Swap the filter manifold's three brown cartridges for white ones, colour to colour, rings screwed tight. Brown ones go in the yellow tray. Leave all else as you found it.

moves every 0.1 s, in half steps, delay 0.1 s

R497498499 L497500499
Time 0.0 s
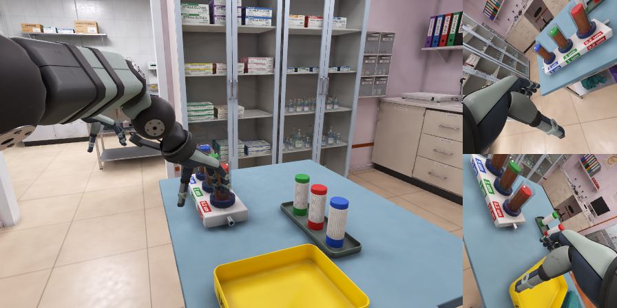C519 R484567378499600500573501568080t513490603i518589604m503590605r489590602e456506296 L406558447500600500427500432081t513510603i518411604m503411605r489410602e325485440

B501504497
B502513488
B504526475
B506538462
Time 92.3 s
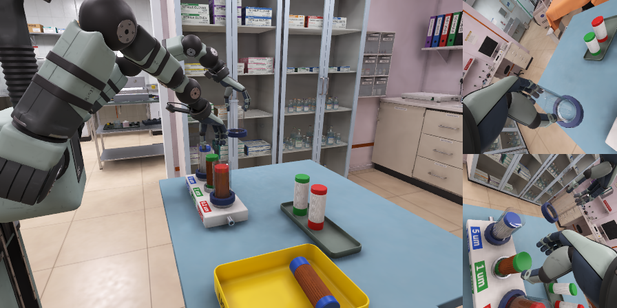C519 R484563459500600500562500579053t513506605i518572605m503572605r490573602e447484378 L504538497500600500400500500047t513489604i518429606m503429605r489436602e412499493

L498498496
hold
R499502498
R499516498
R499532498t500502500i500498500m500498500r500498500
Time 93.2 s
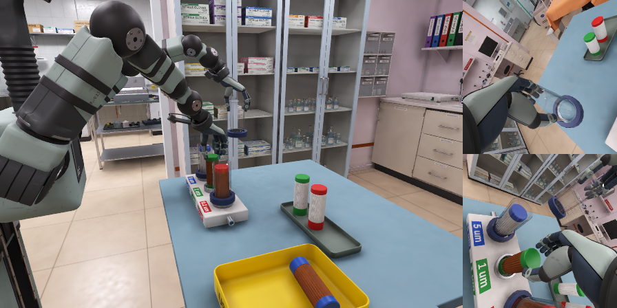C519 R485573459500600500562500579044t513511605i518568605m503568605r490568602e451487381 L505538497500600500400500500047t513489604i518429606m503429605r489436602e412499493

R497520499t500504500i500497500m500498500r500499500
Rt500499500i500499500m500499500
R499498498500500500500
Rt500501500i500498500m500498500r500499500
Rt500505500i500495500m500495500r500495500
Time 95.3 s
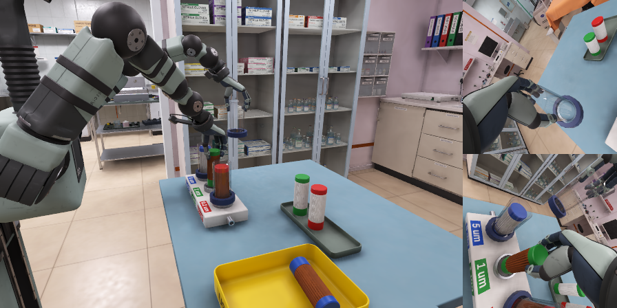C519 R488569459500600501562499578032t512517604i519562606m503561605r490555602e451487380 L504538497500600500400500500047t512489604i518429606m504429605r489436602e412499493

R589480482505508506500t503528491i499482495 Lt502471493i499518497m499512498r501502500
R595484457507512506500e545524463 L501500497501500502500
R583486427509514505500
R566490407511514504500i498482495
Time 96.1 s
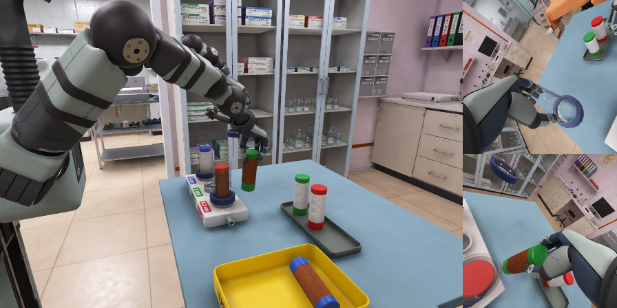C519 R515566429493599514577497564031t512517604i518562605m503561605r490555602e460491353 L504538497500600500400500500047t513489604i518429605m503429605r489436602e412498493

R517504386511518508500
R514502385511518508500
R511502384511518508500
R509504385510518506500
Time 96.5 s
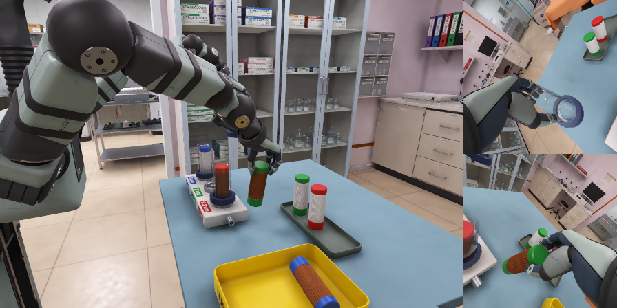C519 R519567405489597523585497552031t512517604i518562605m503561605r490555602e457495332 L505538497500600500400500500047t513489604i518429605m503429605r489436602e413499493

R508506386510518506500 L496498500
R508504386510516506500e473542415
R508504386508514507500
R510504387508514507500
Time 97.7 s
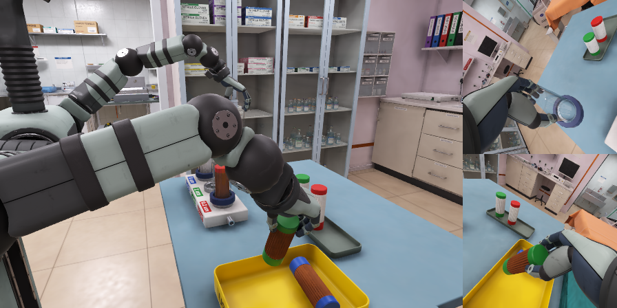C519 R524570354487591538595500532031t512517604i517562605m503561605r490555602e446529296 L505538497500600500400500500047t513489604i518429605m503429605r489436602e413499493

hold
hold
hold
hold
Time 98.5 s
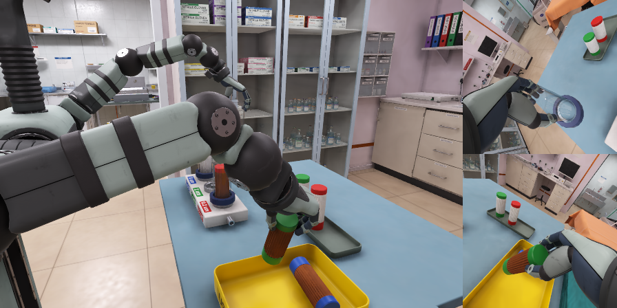C519 R523570354487591538595500532031t512517604i517562605m503561605r490555602e446529296 L505538497500600500400500500047t513489604i518429605m503429605r489436602e413499493

hold
R496516502
R497534504e505524497
R496550502e507538497
R496556500e505538497
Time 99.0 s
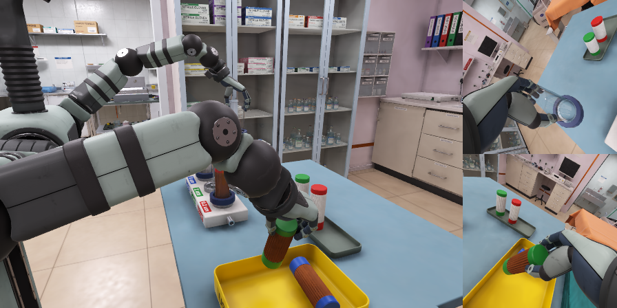C519 R523574354487591538595500532031t512517604i517562605m503561605r490555602e446534295 L505538497500600500400500500047t513489604i518429605m503429605r489436602e413499493

R496552500e504528500
R496540497496498497500e503516501
R501526488486500493500e506504504
R505518478479500492500
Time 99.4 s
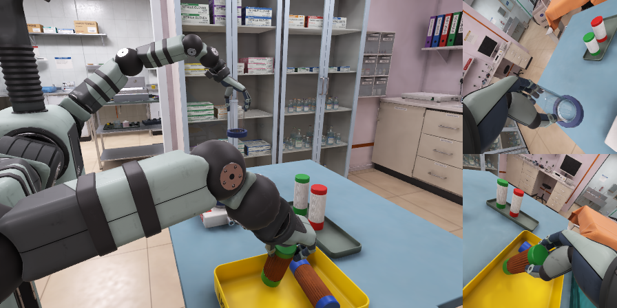C519 R523585354487592536594500533031t512517604i517562605m503561605r490555602e447539295 L505538496500600500400500500047t513489604i518429605m503429605r489436602e413499493

R507522472472500491500
R508532470469500490500
R505546473466500489500
R504556476467500491500m501490497r500496499
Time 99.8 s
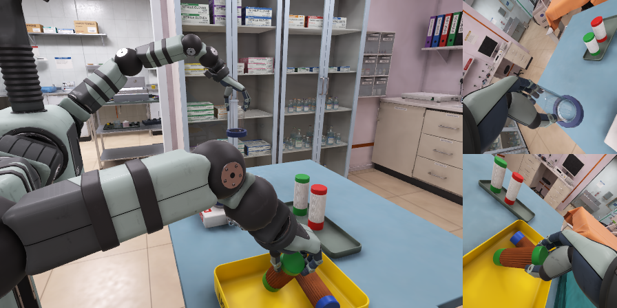C519 R526589347495598517594499533031t513517604i518562605m503561605r489556602e448537296 L504538497500600500400500500047t513489604i518429605m503429605r489436602e413499493

R502556481474500492500
R500552487481500493500
R498544492m500491497r501492497
R498534496t501522494i500486497m500494498r501494498
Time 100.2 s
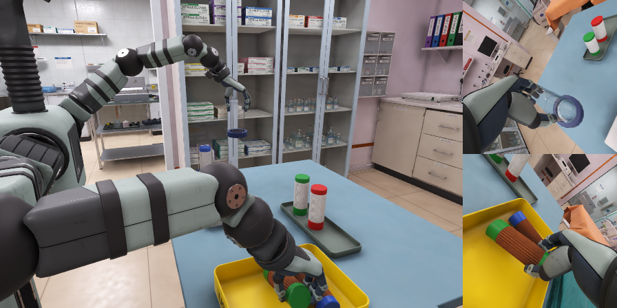C519 R527601343499600501594501533031t514516604i517561605m504560605r489558603e449538296 L505538497500600500400500500047t513489604i518429605m503429605r489436602e413499493

R499520498t499508499i500496500m500498500r500498499
Rt499500500i500501500m500501501r500501500
Rt499500500i500501500m500502500r500501500
Rt499500500i500502500r500501500
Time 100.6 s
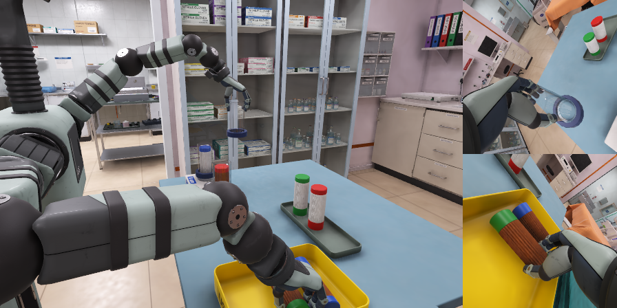C519 R527605342499600501594500533034t514514605i517562605m503561606r489559603e449538297 L505538497500600500400500500047t513489604i518429605m503429605r489436602e413499493

Rt499500500m500502500r500501500 Lt502471493i498518498m502512498r501501500
Rt499498499i500503500m500503500r500503500
Rt499494499i500506500m500506500r500508499
Rr501510499
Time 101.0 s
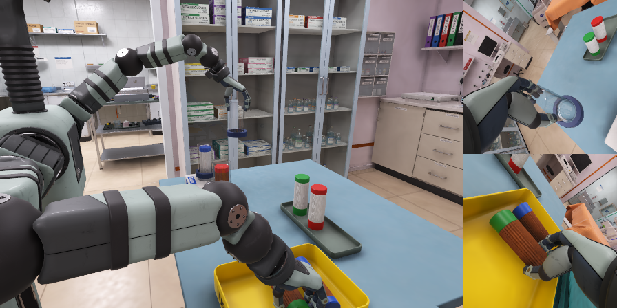C519 R527605343499600500594500533039t514513604i517565605m503564605r489562603e449538297 L505538497500600500400500500048t513489605i517429605m504429605r490436602e413499493

Rt499497500i501503500r501506499
Rt499500501i501500500
Rt500502501
Rt500502500
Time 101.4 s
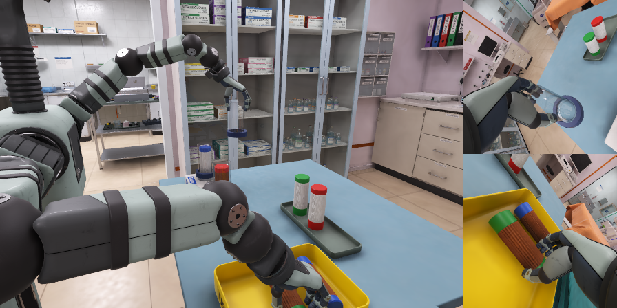C519 R527604343500600500594500533047t513509604i518569605m503568605r490569602e449538297 L505538497500600500400500500048t513489605i517429606m504429605r490436602e413499493

hold
hold
hold
hold
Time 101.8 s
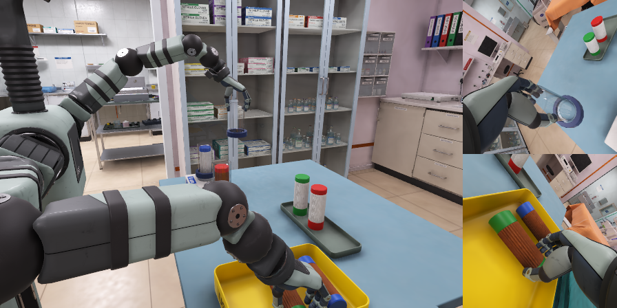C519 R527604343500600500594500533045t513511604i518568605m503568605r490569602e449538297 L505538497500600500400500500048t513489605i517429606m504429605r490436602e413499493

hold
R496472500t500496500i500503500m500504500r500503500
R496444502499500498500t500495500i500504500r500504500
R498432510t500496500m500504500
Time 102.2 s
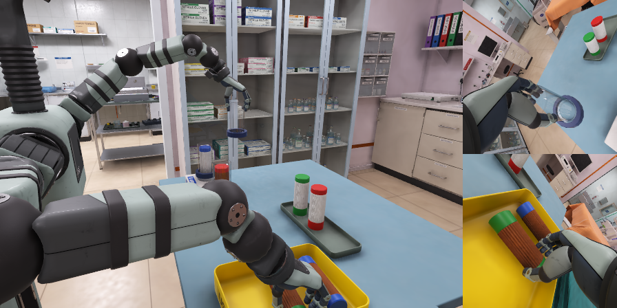C519 R527601342500600500594500533048t513509604i518570605m503570605r490570602e449537296 L505538496500600500400500500048t513489605i517429606m504429605r490436602e413499493

R501436521
R510442549500498500500
R516452576500496500500
R520462594500494500500
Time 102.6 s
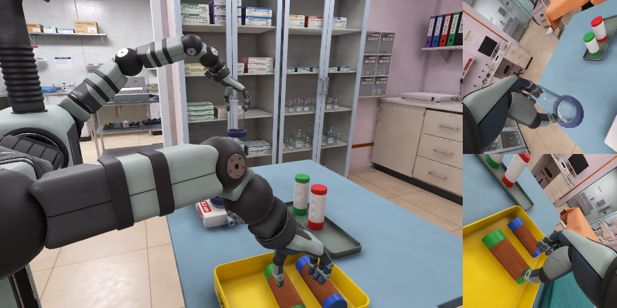C519 R529588349500600500594500534053t513506604i518572605m503572605r490573602e453526302 L504538496500600500400500500048t513489605i517429606m504429605r490436602e413499493

R521466601500492500500
R522468602500492500500
R522470602500492500500
R522472602500492500500e545470585
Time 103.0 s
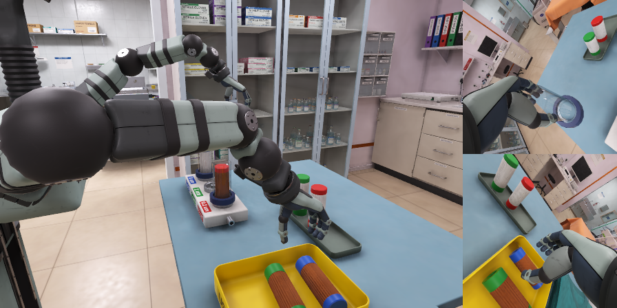C519 R535582371500600500592500539053t513506604i518572605m503572605r490573602e463514318 L505538497500600500400500500048t513489605i517429606m504429605r490436602e413499493

R523474604502492499500
R522474602502492499500
R522474602500490500500
R522476602499492498500
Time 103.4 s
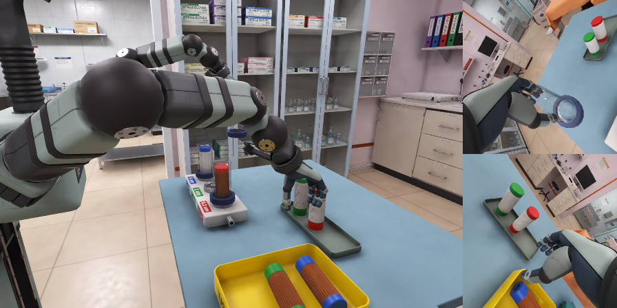C519 R540577392499600500590500544053t513506604i518572605m503572605r490573602e471510337 L505538497500600500400500500048t513489605i517429606m504429605r490436602e412498493

R524478602499492498500
R525478603502492499500
R523482604502492499500
R522486602500494500500
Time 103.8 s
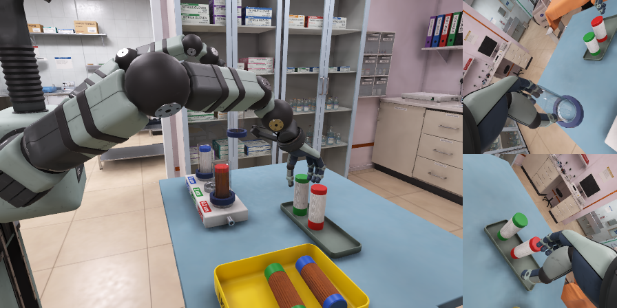C519 R546572415500600500587500550053t513506604i518572605m503572605r490573602e474510358 L505538497500600500400500500048t513489605i517429606m504429605r490436602e412498493

R521492596499494498500
R517502578
R511512552502498499500
R505510524 Lt501471493i500518497m500512497r500501500
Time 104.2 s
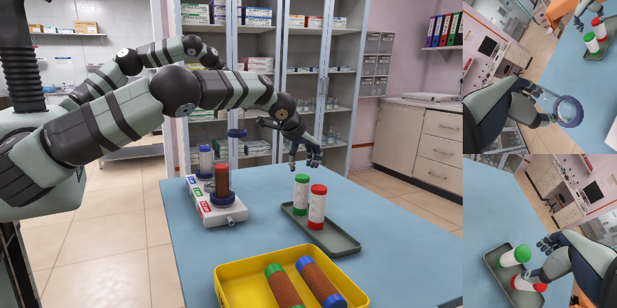C519 R551572433500600499585500553053t513506604i518572605m503573605r490573602e474516378 L505538497500600500400500500048t513489605i517429606m504429605r490436602e412498493

hold
hold
R496498497499500498500
hold
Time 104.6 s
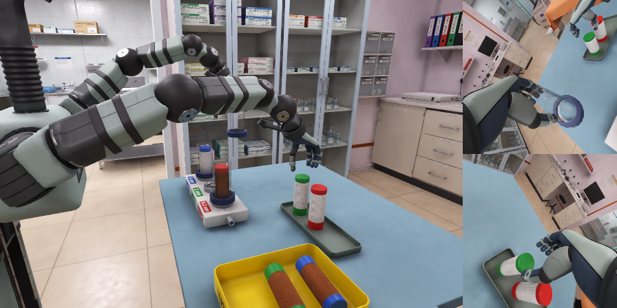C519 R551573435500600500585500553053t513506604i518572605m503573605r490573602e474517380 L504538497500600500400500500047t513490605i518430605m504429605r490436602e412498493

hold
hold
hold
R497500493
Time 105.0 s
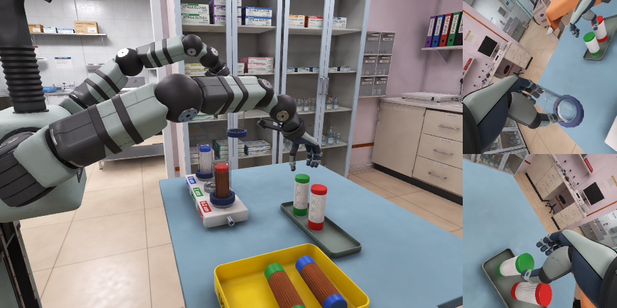C519 R551573436500600500585500553053t513506604i518572605m503573605r490573602e474517380 L505538497500600500400500500047t513490605i518430605m504429605r490436602e412498493

hold
hold
R496498497
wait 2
R498512496
R499528494t500503500i500499500m500498500r500498500
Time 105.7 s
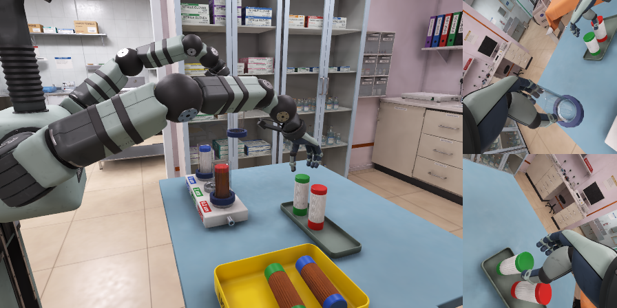C519 R551573435500600500585500553053t513506604i518572605m503573605r490573602e475517379 L505538497500600500400500500047t513490605i518430605m504429605r490436602e412498493

R499536494t500505500i500495500m500495500r500495500
R498536496
R499534498t500502500i500499500m500499500
R497530499t500509500i500497500m500498500
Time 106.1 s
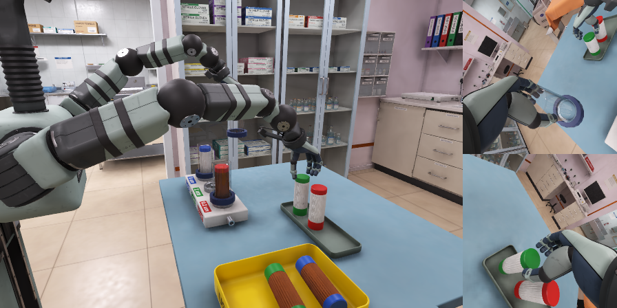C519 R552581434500600500585500553045t513511604i518568605m503568605r490568602e476520378 L505538497500600500400500500047t513490605i518430605m504429605r490436602e412498493

R495518498t500501500i500499500
Rt500505500i500496500m500497500
R496498497t500497500i499500500m500499500
Rt500501500i500498500m500498500r500498500
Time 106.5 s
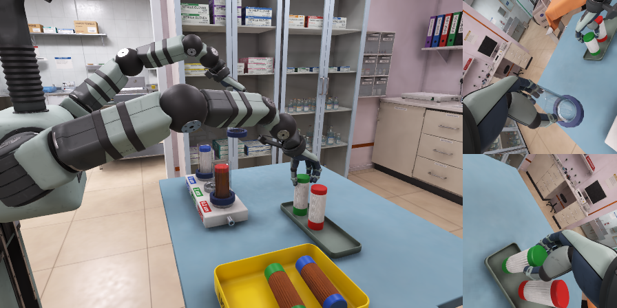C519 R552584434500600500585500553039t513514604i517566605m503566605r490568602e477521378 L504538497500600500400500500047t513490605i518430605m504429605r490436602e412498493

Rt500504500i500496500m500495500r500495500
Rt500504500i500495500r500495500
Rt500499500i500497500m500495500r500495500
Rt500505499i500497499m500499499r500494500
Rt501517497i500492499m500497499
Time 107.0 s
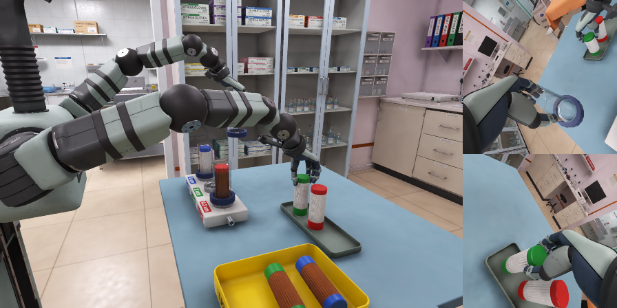C519 R552584434500600500585500553036t513514605i518563606m503562606r490562602e477521378 L505538497500600500400500500047t513490605i518430605m504429605r490436602e412498493

Rt502528492i500487497m500495498
Rt503528491i499485496m500492498
Rt502527491i499482495m500490497r500499500
Rt502525492i499481495m501489497r500498500
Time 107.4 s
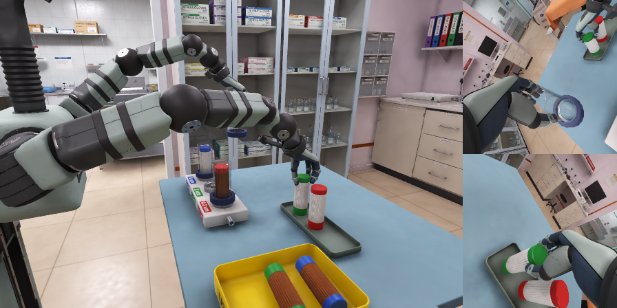C519 R552585434500600500585500553031t513519604i518564605m503563605r490558602e477521378 L505538497500600500400500500047t513490605i518430605m504429605r490436602e412498493

hold
Rr500499500
hold
hold
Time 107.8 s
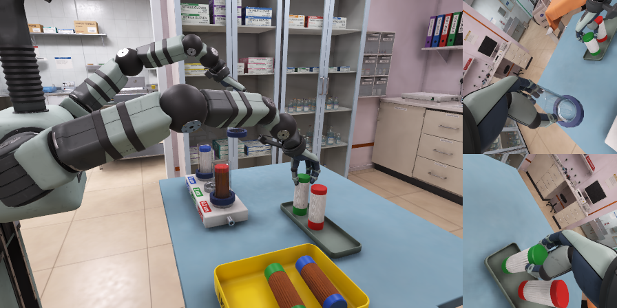C519 R552584434500600500585500553031t513519604i518563605m504563605r490556602e477521378 L505538497500600500400500500047t513490605i518430605m504429605r490436602e412498493

hold
hold
R497496499
hold
R496498500
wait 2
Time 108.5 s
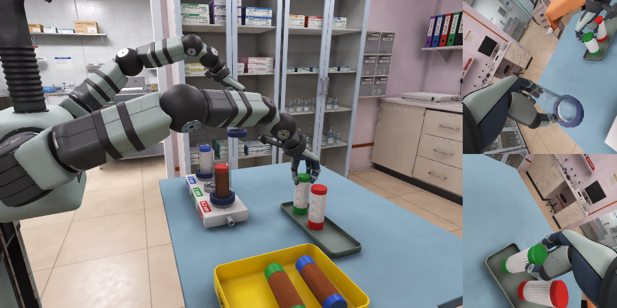C519 R552584435500600500585500553031t513519604i518563605m504563605r490556602e477521378 L505538497500600500400500500047t513490605i518430605m504429605r490436602e412498493

R495474498
R491450500
R467440509500496500500
R438448518501492502500e489464481
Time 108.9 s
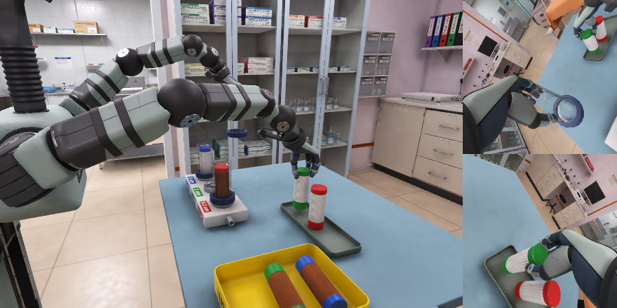C519 R549577436500600500584500554031t513519604i518563605m504563605r490556602e475516377 L505538497500600500400500500047t513490605i518429605m504429605r490436602e412498493

R415458527500490500500
R404466530500488500500
R395472535500484500500
R395476535500482500500
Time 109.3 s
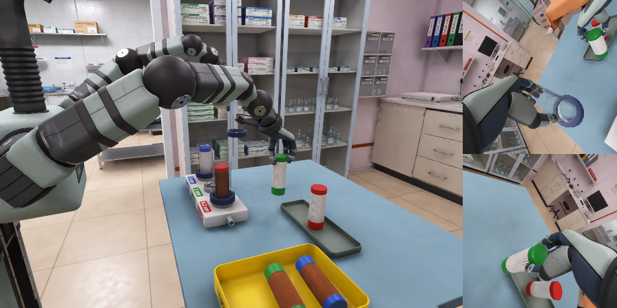C519 R530569442500600500579500562031t513519604i518563605m504563605r490556602e472507371 L504538497500600500400500500047t513490605i518430605m504429605r490436602e412499493

R394478537500482500500
R395480536501482502500
R394484537501482502500
R395486535498484501500t503526491
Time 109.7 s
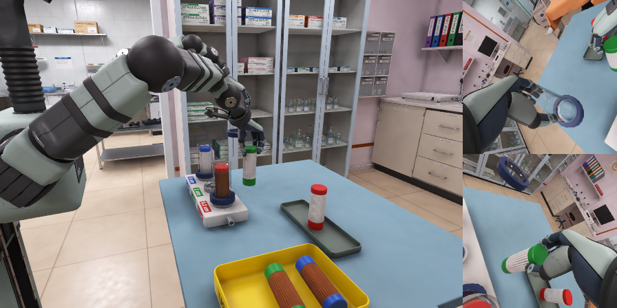C519 R508565450500600501570500572031t513519604i518563605m504563605r490556602e467500369 L504538497500600500400500500047t513490605i518430605m504429605r490436602e412499493

R393490535498486501500e485484516
R397496536500486500500
R418510528500490500500
R444520518500494500500
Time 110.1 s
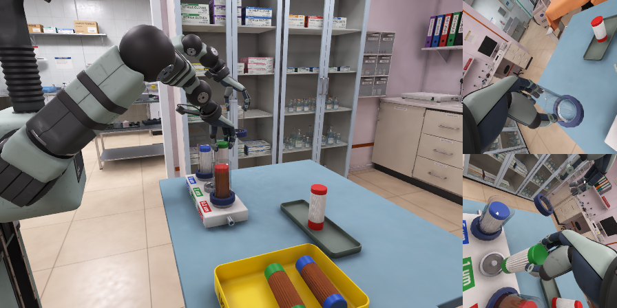C519 R488565458501600500563500578031t513519604i518563605m504563605r490556602e464497373 L504538497500600500400500500047t513490605i518430605m504429605r490436602e412498493

R470514507501496502500
R489504501
hold
hold
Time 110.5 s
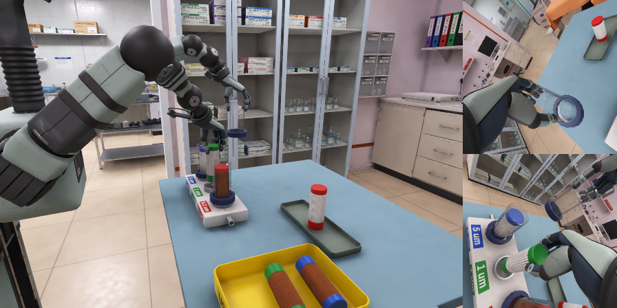C519 R484567459500600500562500579031t513519604i518563605m504563605r490556602e464497374 L505538497500600500400500500047t513490605i518430605m504429605r490436602e412498493

hold
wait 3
R501500497
hold
hold
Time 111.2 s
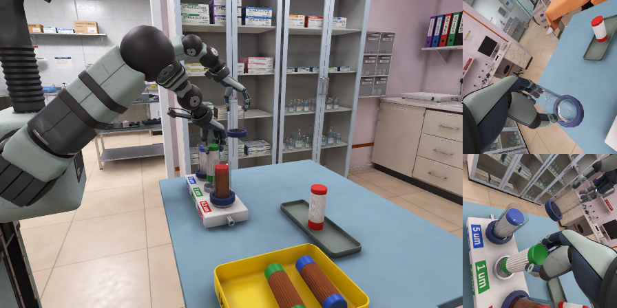C519 R485567459500600500562500579031t513519604i518563605m504563605r490556602e464497374 L504538497500600500400500500047t513490605i518430605m504429605r490436602e412498493

hold
R499508498499500498500
R501518497498500496500
R499526498
R499528498
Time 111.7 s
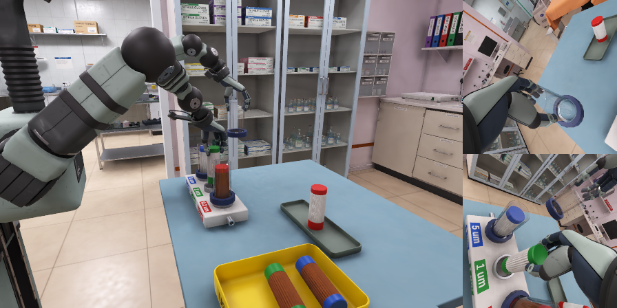C519 R485570459501600499562500579031t513519604i518563605m504563605r490556602e465498375 L504538497500600500400500500047t513490605i518430605m504429605r490436602e412498493

R498530496
R499528498
R499518498
hold
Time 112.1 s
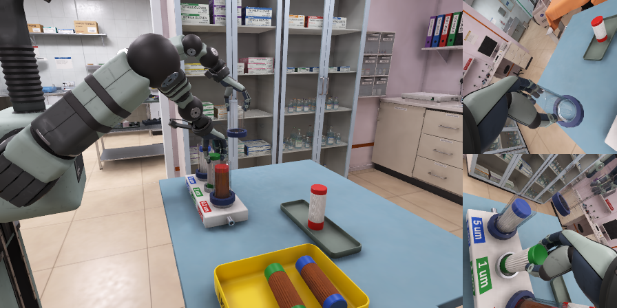C519 R485575459501600499561500579031t513519604i518563605m504562605r490556602e466500376 L504538497500600500400500500047t513490605i518430605m504429605r490436602e412498493

hold
hold
hold
R499506498
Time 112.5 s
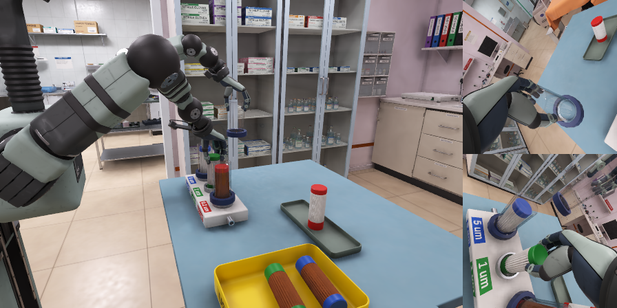C519 R485575459501600499562500579031t513518604i518563605m504562605r490556602e466501376 L504538497500600500400500500047t513490605i518430605m504429605r490436602e413499493

R499498498
hold
R500500500
hold
hold
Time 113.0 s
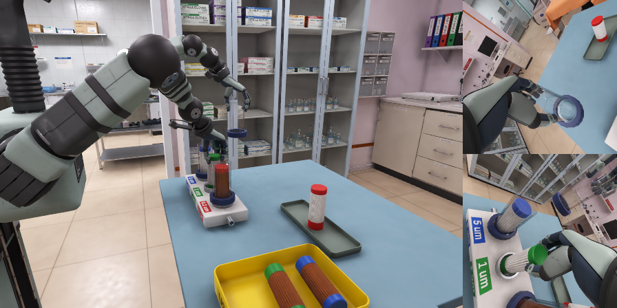C519 R485575459501600499562500579031t513518604i518563605m504562605r490556602e466500376 L504538497500600500400500500047t513490605i518430605m504429605r490436602e413499493

R499498498
hold
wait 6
Rt503523494i499485497m500491498
Rt501510498i499494499m500496499
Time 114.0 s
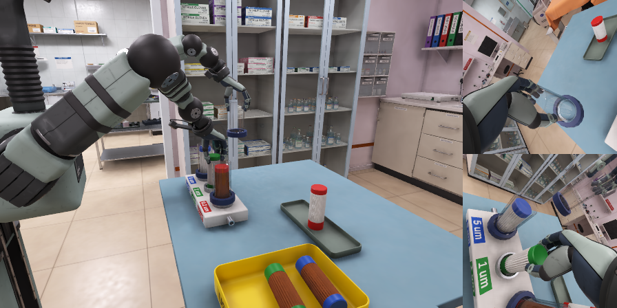C519 R485575459501600499562500579031t513518604i518563605m503562605r490556602e466500376 L504538497500600500400500500047t513490605i518430605m504429605r490436602e412498493

Rt500499500i500501500m500501500
Rr500501500
Rm500501500r500502500
Rt500500499i500501500m500501500
Rt500499500i500502500m500502500r500503500
Rt500494500i500506500m500506500r500507500
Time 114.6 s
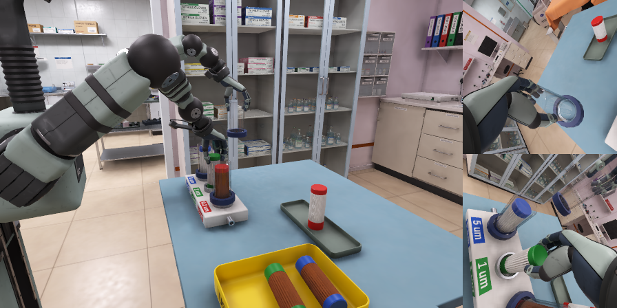C519 R485575459501600499562500579036t513516604i518565605m503564606r490558602e466500376 L504538497500600500400500500047t513490605i518430605m504429605r490436602e412498493

Rt500493501m500505500r500510500
Rt500496501i500503500m500502500
Rt500499500i500499500
R496482497t500497500i499502500m500503500r500505500
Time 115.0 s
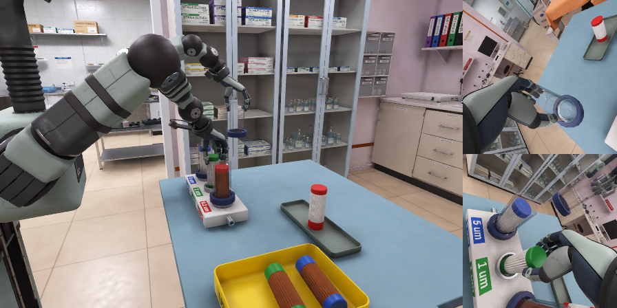C519 R485575459501600499562500579047t513510605i518570605m503569606r490568602e466500376 L504538497500600500400500500047t513490605i518430605m504429605r490436602e412498493

R498460496t500496500m500504500r500505500 L496498497
R502448486500502500500 L488500479
R506448471500504500500i500501500 L477502456
R513458443500510500500 L466504432
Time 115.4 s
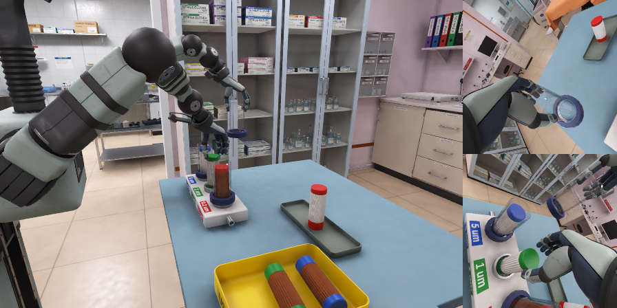C519 R486568457501600499562500578053t513507605i517572605m503572606r490572602e463496372 L503539495500600500400500500047t513490605i518429605m504429605r490436602e410497494

R522468416500514500500 L459506418
R528476400500518500500 L454506409
R531482397500522500500e501500418 L454506407498500501500
R531488397500524500500 L454506409
